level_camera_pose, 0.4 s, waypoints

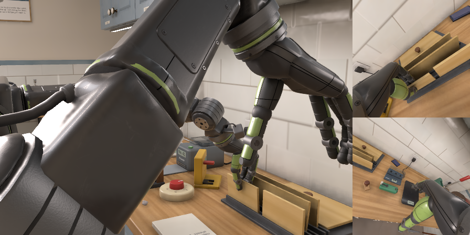R 140 113 399, -1 100 0, 98 1 20, 96, tips 15 -12 123, 21 106 124, 4 106 125, -13 107 122, -28 104 102. L 175 332 871, -1 100 0, -89 0 -45, 3, tips 15 -35 125, 21 -53 126, 4 -53 126, -12 -53 122, -28 -54 109. Base. Camera 406, 0 17 99, 100 1 0
R535528350499600500598501520096t500500500i500500500m500500500r500500500l500500500 L544583468499600500411500455003t500500500i500500500m500500500r500500500l500500500 B500500500

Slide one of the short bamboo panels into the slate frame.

L544583468499600500411500455000t504464482i498517491m500506495r500503498l501505499
